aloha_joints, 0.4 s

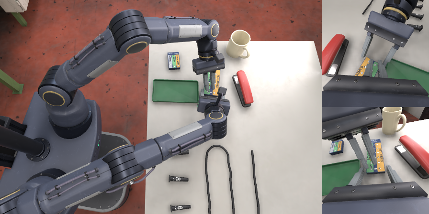R joints -34 91 -12 22 46 56 103, 595 325 30, 0 78 -63, 100 0 0, 66. L joints 5 48 -41 69 54 76 60, 582 343 55, 26 -58 -77, -91 -41 0, 13. Torso joints 477. Camera 457 -78 885, -6 35 -94, 99 16 0
[0.090, 0.833, -0.720, 1.201, 0.934, 1.326, 1.054, 0.12, -0.591, 1.588, -0.213, 0.386, 0.810, 0.978, 1.792, 0.60, 0.477]

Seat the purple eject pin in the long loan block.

[0.154, 0.808, -0.762, 1.015, 0.913, 1.510, 1.134, 0.12, -0.649, 1.418, -0.257, 0.561, 0.851, 0.983, 1.792, 0.60, 0.477]
